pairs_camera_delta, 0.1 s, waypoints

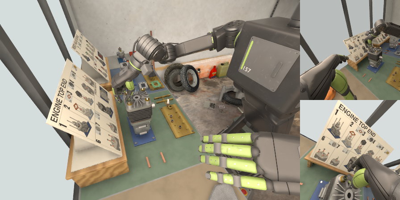R -101 -3 567, 3 77 64, -99 10 -8, 0, tips 12 40 121, 16 65 127, 6 44 74, -10 40 66, -22 40 59. L 173 101 278, -15 36 92, 97 23 7, 96, tips 8 30 114, 22 -117 119, 4 -118 124, -14 -119 117, -38 -123 85. Base. Camera 623, -4 -76 -65

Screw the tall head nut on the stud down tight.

R: position x=+7 y=+6 z=+0 rotation rx=+0.2 ry=-0.1 rz=-0.8 grip=+31 thumb thumb_x=+12 thumb_y=-32 thumb_z=+5 index index_x=-1 index_y=+0 index_z=-2 middle middle_x=+0 middle_y=+0 middle_z=+0 ring ring_x=+0 ring_y=+0 ring_z=+0 little little_x=+0 little_y=+0 little_z=+1 | L: position x=+1 y=+1 z=-1 rotation rx=-0.3 ry=-0.2 rz=-0.5 thumb thumb_x=+0 thumb_y=+0 thumb_z=+0 index index_x=+0 index_y=+0 index_z=+0 ring ring_x=+0 ring_y=+0 ring_z=-1 little little_x=+0 little_y=-1 little_z=+0 | base forward=+0 left=+0 turn_left=+0.0
